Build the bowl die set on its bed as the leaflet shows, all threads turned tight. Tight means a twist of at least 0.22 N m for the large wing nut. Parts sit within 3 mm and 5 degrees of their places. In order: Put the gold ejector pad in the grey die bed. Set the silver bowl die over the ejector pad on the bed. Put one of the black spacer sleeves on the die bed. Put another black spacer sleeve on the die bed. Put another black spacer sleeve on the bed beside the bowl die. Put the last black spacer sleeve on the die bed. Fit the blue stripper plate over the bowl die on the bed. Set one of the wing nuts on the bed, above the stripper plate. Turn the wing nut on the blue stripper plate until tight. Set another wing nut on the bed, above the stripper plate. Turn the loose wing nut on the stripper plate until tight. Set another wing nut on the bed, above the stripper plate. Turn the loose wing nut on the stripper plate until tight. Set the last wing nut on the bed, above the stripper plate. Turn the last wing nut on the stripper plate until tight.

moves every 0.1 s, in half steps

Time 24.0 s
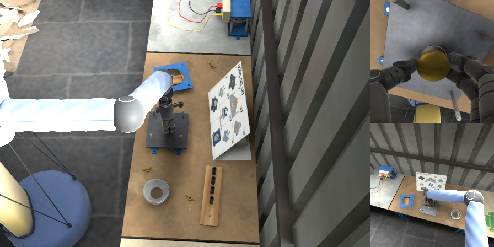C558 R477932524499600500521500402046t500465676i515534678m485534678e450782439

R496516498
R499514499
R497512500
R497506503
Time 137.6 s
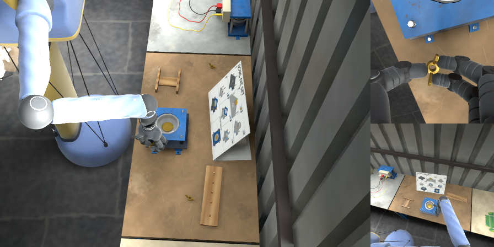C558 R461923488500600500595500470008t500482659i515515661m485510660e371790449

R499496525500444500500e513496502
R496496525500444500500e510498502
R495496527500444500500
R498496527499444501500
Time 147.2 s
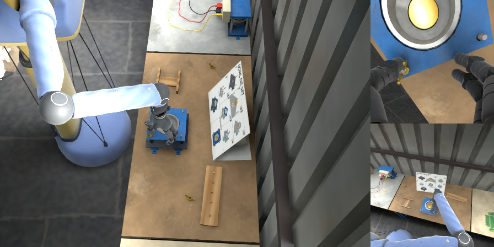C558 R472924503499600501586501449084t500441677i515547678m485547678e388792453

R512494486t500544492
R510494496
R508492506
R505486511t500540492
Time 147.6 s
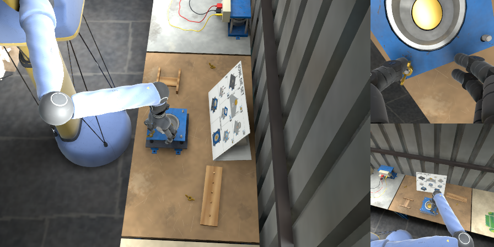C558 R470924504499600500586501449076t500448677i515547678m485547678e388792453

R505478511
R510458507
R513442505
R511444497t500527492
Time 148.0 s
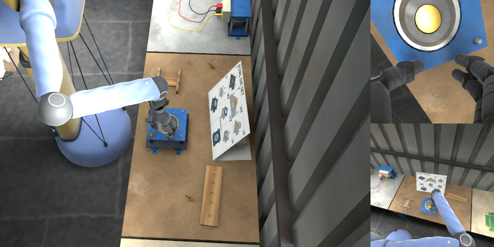C558 R471916506500600500587500450045t500480671i515547678m485547678e386791452

R501462499t500493502
R497478500t500474507
Rt500473506
R497496503t500482503
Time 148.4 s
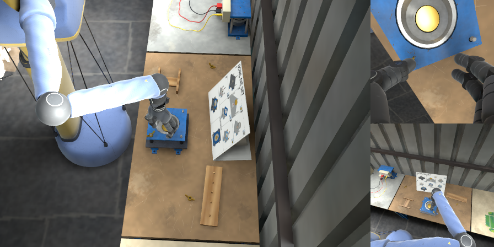C558 R471913505500600500587500450064t500460676i515547678m485547678e385789452

hold
hold
R498494504t500500499i500499499m500499499
R503484511500498500500t500506490i500491486m500491486
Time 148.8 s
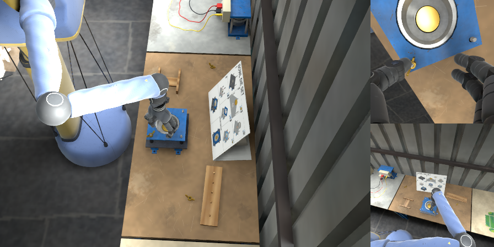C558 R471913506500600500587500450070t500453676i515546677m485545677e385789452

R511476526500492500500t500511485i500488482m500488482
R524488554500484500500t500511484i500489485m500490485e546498514
R539508582500476500500t500509490i500490493m500490493e577504526
R551516600500472500500i500490498m500490498e601512540
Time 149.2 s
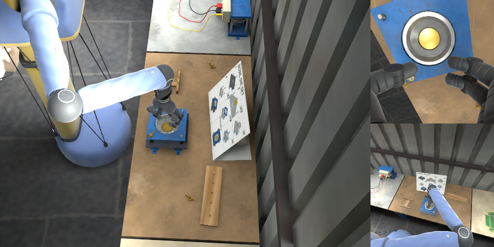C558 R478912518500600500593500462041t500467659i515530660m485531660e395789455

R556520609500468500500i500494500m500494500
R556520612500466500500t500502500i500496500m500496500
R555520613500466500500t500506500
R553520612499468499500t500500499i500497499m500497499e603516562
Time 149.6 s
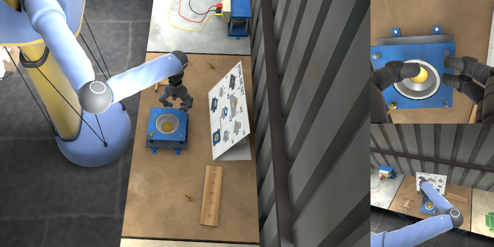C558 R491917542499600500599501486031t500471659i515525660m485525660e418794467

R554520609500468497500t500503500i500499500m500499500
R555518610501468499500t500501500i500499500m500499500
R556518612500468500500t500504499i500498499m500498499
R555520610500466500500t500501500i500499500m500499500e588516582
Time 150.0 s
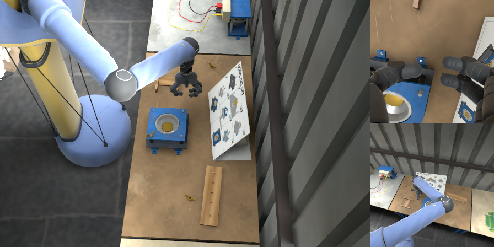C558 R501921562499600500600501507029t500473658i515524660m485524660e440797483

R555520613501466499500t500501500i500501500m500501500e584514586
R555518610500468497500
R553520612500468497500
R554520609500468497500
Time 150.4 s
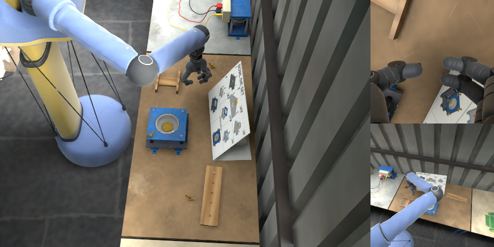C558 R514926586500600500595500532029t500474658i515524660m485524660e458801503

R554520609500468500500e566514602
R554520609500466500500e563510608
R556518612500466497500e558512611
R556520612500468497500e551516612
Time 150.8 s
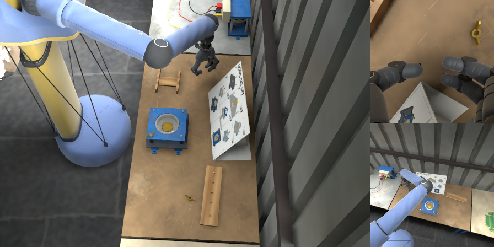C558 R528932612499600500582501557029t500474658i515525660m485525660e471803526

R555520610500468497500e546518616
R547526596500470497500e538522610
R537532577500476497500e526522591
R523536550501486499500
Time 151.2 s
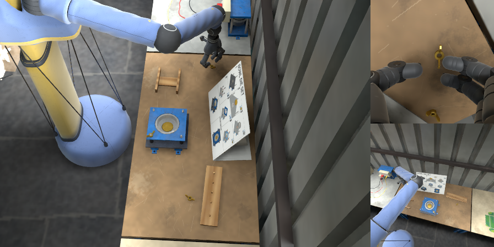C558 R537938630499600500570501571029t500474658i515525660m485525660e480807549

R508532520501494499500
R500518503
hold
hold
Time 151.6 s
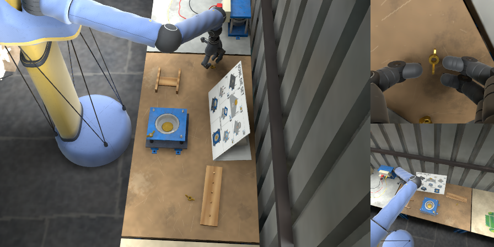C558 R538942633500600500568500573029t500474658i515525660m485525660e480810553

hold
R498510504
R498524507499500499500
R498530507
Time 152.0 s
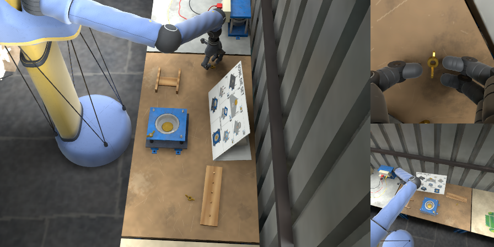C558 R538946634500600500568500573029t500474658i515525660m485525660e480812554

R498528504t500504500i500496500m500496500
R499526501t500505500i500495500m500495500
R497522500
R497512500t500503500i500495500m500495500
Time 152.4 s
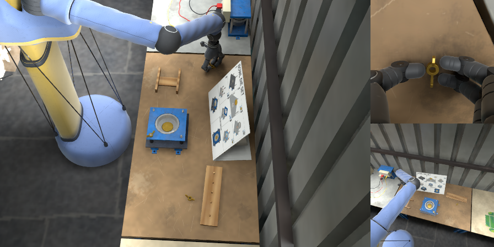C558 R538952633500600500568500573020t500478658i515520660m485520660e480816556

Rt500502500i500495500m500495500
Rt500503500m500495500
Rt500503500i500495500m500495500
Rt500504500i500495500m500495500
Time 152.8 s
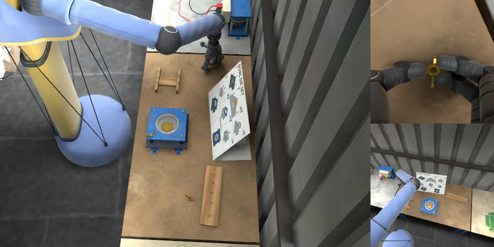C558 R538952633500600500568500573012t500481658i515515660m485515660e480816556

Rt500499500m500500501
Rt500500499i500500499m500499500
Rt500502498i500499498m500498498
R497498503t500505498i500498499m500497498
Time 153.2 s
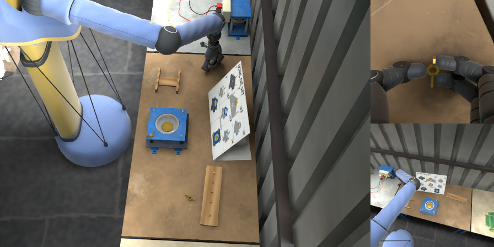C558 R538952633500600500568500573011t500481658i515514659m485514660e480816556

Rt500504499i500498500
Rt500504499i500497499
Rm500497499
R499486501i500497499
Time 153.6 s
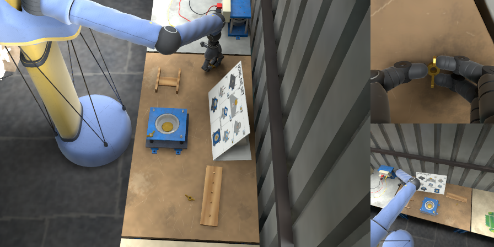C558 R538952634500600500568500573010t500482658i515514660m485514660e480816556

R497466500e506482500
R491448484500492500500t500503499e503464477
R478436460500480500500i500498499
R469442433500468500500
